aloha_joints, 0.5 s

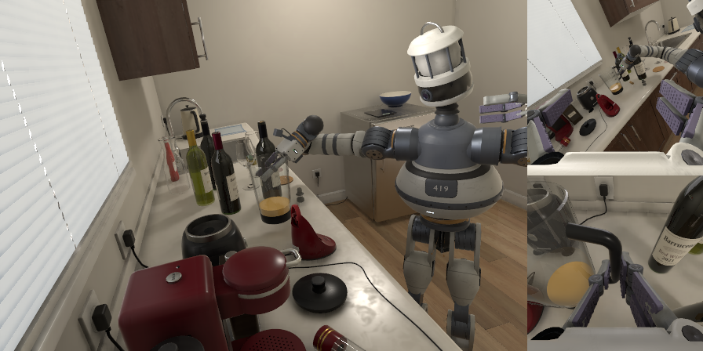R joints 151 96 68 133 -126 -96 -115, 356 -485 1070, 68 -50 -54, -61 -79 -4, 13. L joints 145 76 79 121 -6 -43 107, 266 98 1249, 11 -99 -7, -90 -7 -43, 120. Torso joints 442. Camera 1193 120 1451, -76 -55 -35, -54 83 -15
[2.537, 1.330, 1.383, 2.120, -0.112, -0.747, 1.866, 1.00, 2.643, 1.671, 1.194, 2.322, -2.203, -1.671, -2.014, 0.11, 0.442]

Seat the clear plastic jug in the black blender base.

[2.543, 1.333, 1.386, 2.121, -0.113, -0.748, 1.870, 1.00, 2.668, 1.344, 1.251, 1.933, -2.089, -1.622, -2.053, 0.00, 0.441]
